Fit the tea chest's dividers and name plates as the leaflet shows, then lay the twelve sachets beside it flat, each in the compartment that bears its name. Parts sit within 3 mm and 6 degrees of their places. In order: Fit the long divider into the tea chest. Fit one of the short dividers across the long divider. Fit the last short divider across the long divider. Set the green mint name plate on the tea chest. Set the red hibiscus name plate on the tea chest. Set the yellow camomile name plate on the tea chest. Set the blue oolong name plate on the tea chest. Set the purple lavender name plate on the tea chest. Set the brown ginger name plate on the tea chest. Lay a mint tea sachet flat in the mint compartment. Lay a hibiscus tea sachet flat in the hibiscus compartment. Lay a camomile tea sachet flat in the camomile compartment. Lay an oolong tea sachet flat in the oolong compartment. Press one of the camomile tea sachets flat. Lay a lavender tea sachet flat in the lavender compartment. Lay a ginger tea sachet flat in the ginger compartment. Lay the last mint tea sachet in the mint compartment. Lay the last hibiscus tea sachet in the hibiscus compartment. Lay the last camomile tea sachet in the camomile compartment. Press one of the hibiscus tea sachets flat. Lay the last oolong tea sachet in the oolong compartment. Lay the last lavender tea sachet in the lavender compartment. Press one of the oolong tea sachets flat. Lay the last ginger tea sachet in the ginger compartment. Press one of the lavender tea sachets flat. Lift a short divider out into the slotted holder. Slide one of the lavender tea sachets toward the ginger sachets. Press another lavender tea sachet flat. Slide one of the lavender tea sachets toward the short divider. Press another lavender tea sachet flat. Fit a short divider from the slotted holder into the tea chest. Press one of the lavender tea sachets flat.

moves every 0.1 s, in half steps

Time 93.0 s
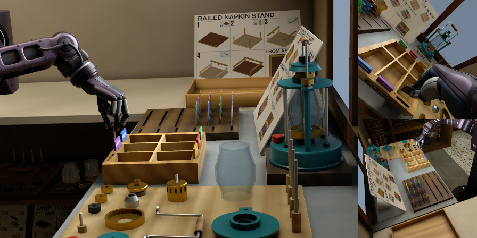C514 R460580564500600493599500488001t512532605i519544606m506547605r492535548l482535544e376542541

R488544482t504511496i500498498
R497528495e491508501
Re496508500
R499502503
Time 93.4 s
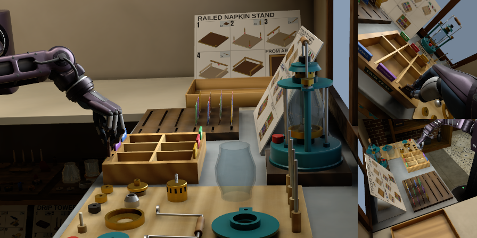C514 R459586561499600492599500487001t512532605i520544606m506547605r492535548l482535544e373544541

hold
hold
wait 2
R503500505
hold
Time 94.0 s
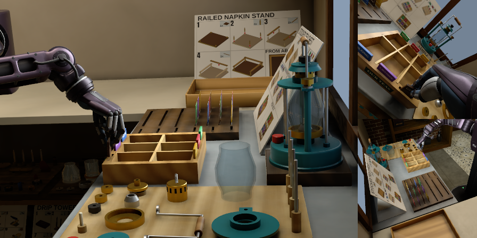C514 R459586561499600492599500487001t512532605i520544606m506547605r492535548l482535544e374544541

hold
R501498502
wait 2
R501500502498514497500
R499500503497528495500
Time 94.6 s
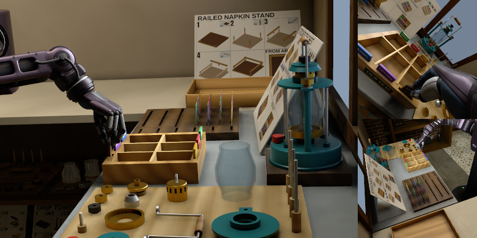C514 R459586561499600492599499485001t512532605i520544606m506547605r492535548l482535544e374544541

R499504503497526495500
R499506503e501488497
R500508500e500494500
R499506503e500496500
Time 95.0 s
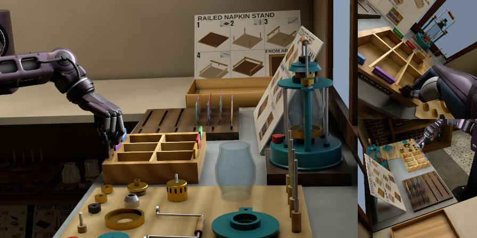C514 R459587561501600490596497474001t512532605i520544606m506547605r492535548l482535544e375542541

R502506503
R502506506
R500504504504500500500
R498504504509500499500
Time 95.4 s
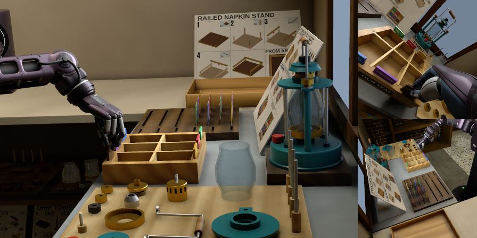C514 R459589562501600491597497474001t512532605i520544606m506547605r492535548l482535544e376542541

R497506499511500498500
R500510496512500497500
R501512497
R501512497504500500500
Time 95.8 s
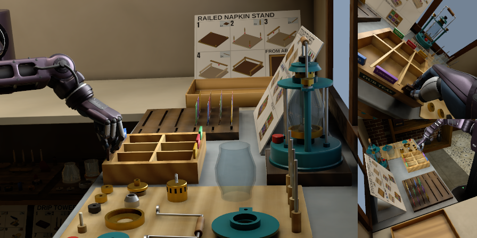C514 R459590561502600498596498474001t512532605i520544606m506547605r492535548l482535544e373543541

R500508500
hold
hold
Rt503508498i499498499
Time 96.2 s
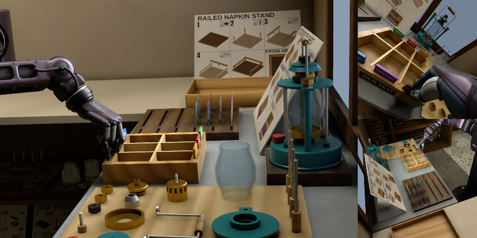C514 R459591561502600499596498474001t513532605i520544606m506547605r492535548l482535544e373543541

Rt501503500i500499500m500499500
Rt500499500i500501500m500501500
R501498502t500497500i500504501m500504500
Rt500495499i500508501m500506500
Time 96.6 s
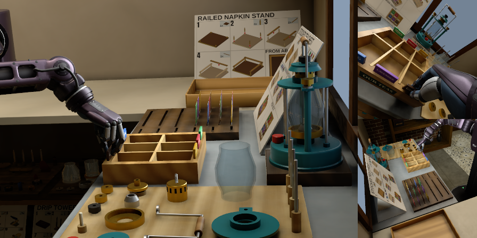C514 R459591561502600499596498474004t512530605i520545606m506548605r492535548l482535544e373543541

Rt500491499i499513499m500508500r500500502l500500502
Rt500494499i500510499m500505500r500500503l500498504
R499500503t500497500i500506498r500499503l500499503
Ri501502499r500500502
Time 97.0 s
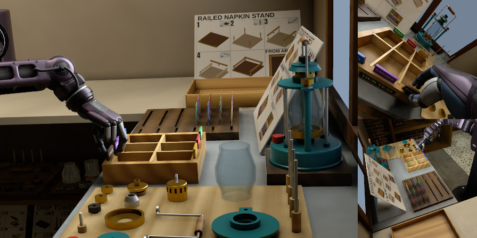C514 R459591561502600499596498474020t512523604i519555606m506555605r492535551l482534547e373543541

Rr500500502l500500501
Ri500499500r500500502l500500501
Rt500501500l500500501
Rr500500502l500500501
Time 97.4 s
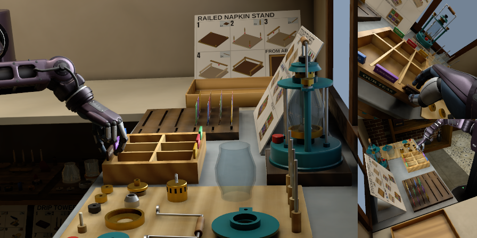C514 R459591561502600499596498474019t512523605i520555605m506555605r492534553l481534548e373543541

R501498502
R501492502l501500501
R501480502r500499501
R499468503
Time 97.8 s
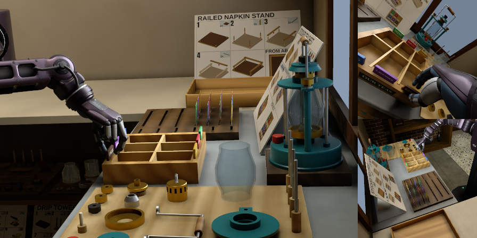C514 R459590561502600499596498474018t512524605i520554605m506555605r492534555l482534549e373543541

R499462503
R499462503l500499501
R501474502
hold
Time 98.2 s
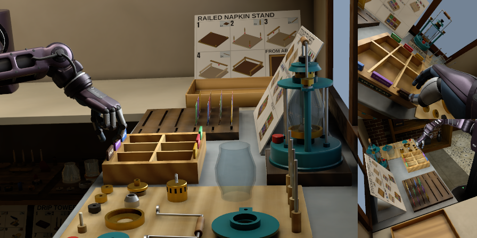C514 R459583561502600499596498474018t512524605i520554605m506555605r492533555l482533550e373543541

hold
hold
hold
R499494503e498498501
R499480503e498486501
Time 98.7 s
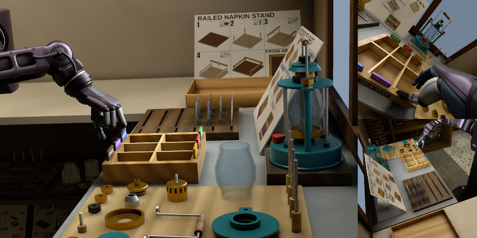C514 R459582561502600499596498474018t512524605i520554605m506555605r492533555l482533550e373543541

R499464503e498468501
R499452503e498452501
R499442503e500444500
R501432502e500444500
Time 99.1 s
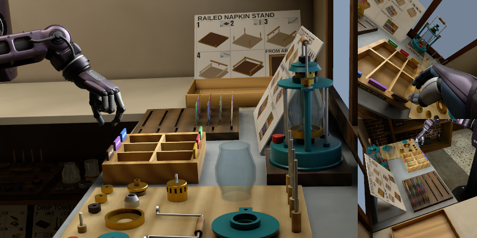C514 R459573561502600499596498474018t512524605i520554605m506555605r492533555l482533550e373535541

R501438502e500446500
R501442502e500448500
R499450503e498448501
R499450503e498450501
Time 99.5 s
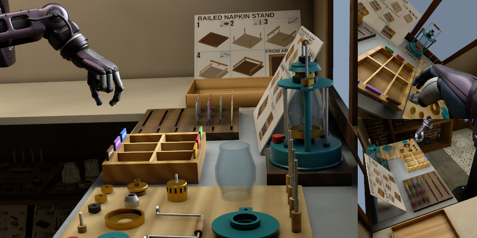C514 R459562561502600499596498474018t512524605i520554605m506555605r492533555l482533550e373525541

R499450503e498448501
R501446502e498448501
R501446502e500448500
R501448502e500450500
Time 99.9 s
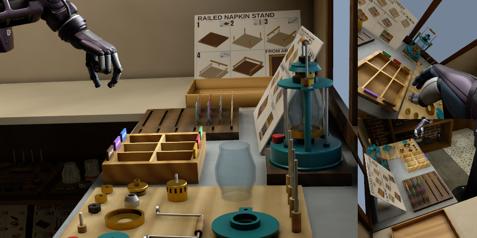C514 R459552561502600499596498474018t512524605i520554605m506555605r492533555l482533550e373515541

R499458503e497452499
R499468503e497456499
hold
Re498492501
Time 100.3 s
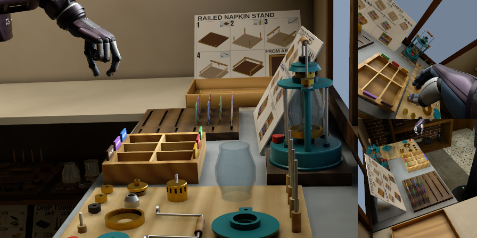C514 R459547561502600499596498474018t512524605i520554605m506555605r492533555l482533550e373507541

hold
hold
hold
hold
B500500503
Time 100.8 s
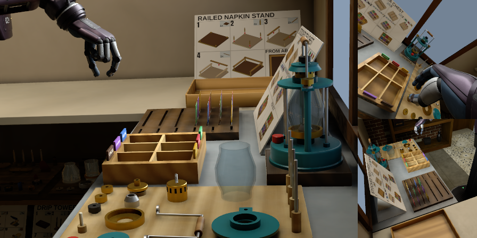C514 R459547561502600499596498474018t512524605i520554605m506555605r492533555l482533550e373507541

B503499513
B506498529
B509497545
B512496559
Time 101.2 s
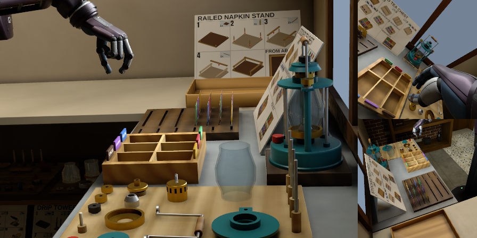C514 R467547569502600499598498481018t512524605i520554605m506555605r492533555l482533550e384507542

B514496567
B515496572
B514496572
B514496569
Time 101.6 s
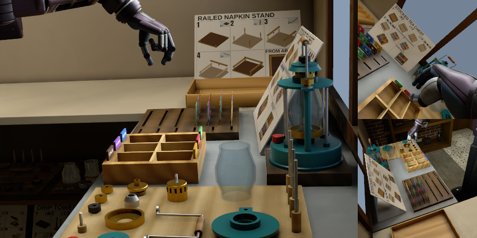C514 R487547589502600499600498498018t512524605i520554605m506555605r492533555l482533550e412507550

B512497561
B510497548
B507498534
B504499517
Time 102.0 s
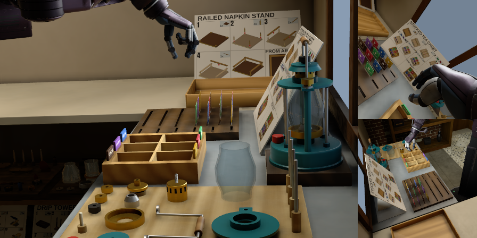C514 R502547613502600499599498516018t512524605i520554605m506555605r492533555l482533550e432507559

hold
hold
hold
hold
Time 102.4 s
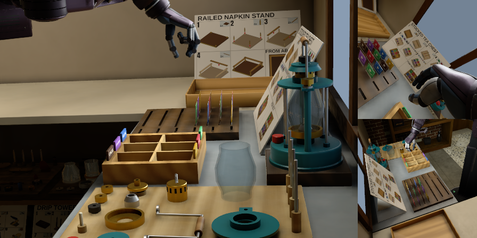C514 R502547613502600500599498516018t512524605i520554605m506555605r492533555l482533550e432507560

hold
hold
hold
R501500516500502500500
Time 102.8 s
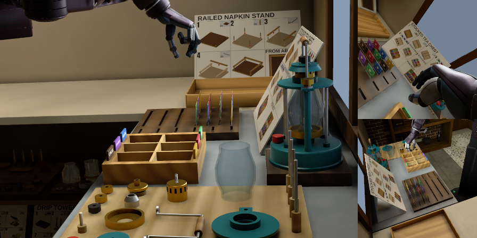C514 R502547613502600500599498516018t512524605i520554605m506555605r492533555l482533550e432507559

R506504532501506502500
R511522555499510503500
R515542571499514506500
R518558583499516506500
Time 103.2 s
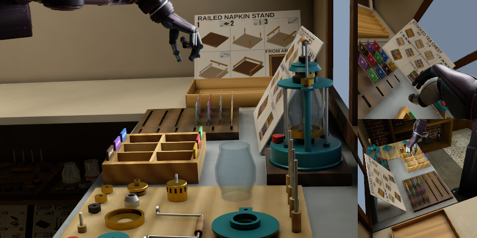C514 R504552624500600499600500509018t512524605i520554605m506555605r492533555l482533550e442502564

R518566586500516504500
R516568585500516504500
R515570583500516504500
R515568578502516503500
